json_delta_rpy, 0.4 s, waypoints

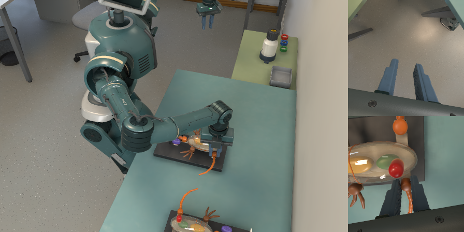R 440 -289 76, 0 0 -100, 100 2 0, 17. L 328 441 172, 0 -1 -100, -89 -47 0, 27. Base. Camera 421 -1053 1014, -12 70 -71, 98 18 1

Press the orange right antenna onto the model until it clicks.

{"right": {"position": {"x": -3.8, "y": 0.3, "z": -18.7}, "rotation": {"roll": -0.5, "pitch": 0.7, "yaw": 0.0}, "grip": 0.07}, "left": {"position": {"x": 0.3, "y": -0.2, "z": 0.1}, "rotation": {"roll": 0.4, "pitch": 0.0, "yaw": -0.5}}, "base": {"forward": 0.0, "left": 0.1, "turn_left": 0.0}}
